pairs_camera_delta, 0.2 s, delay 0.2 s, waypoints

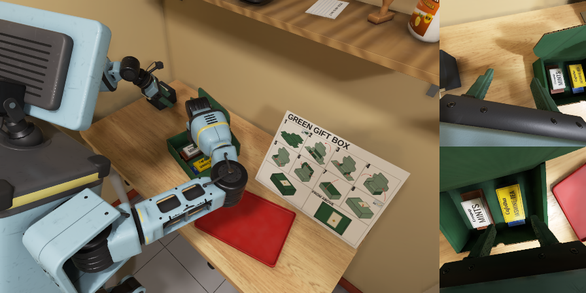R -71 17 1080, 0 68 73, 58 59 -56, 67. L -218 -200 1196, 56 43 71, 30 70 -65, 70. Base. Camera 902, 0 -69 -72

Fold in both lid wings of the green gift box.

R: position x=-2 y=-7 z=-7 rotation rx=-0.1 ry=-0.2 rz=+0.3 | L: position x=+1 y=-1 z=-1 | base forward=+0 left=+0 turn_left=+0.0
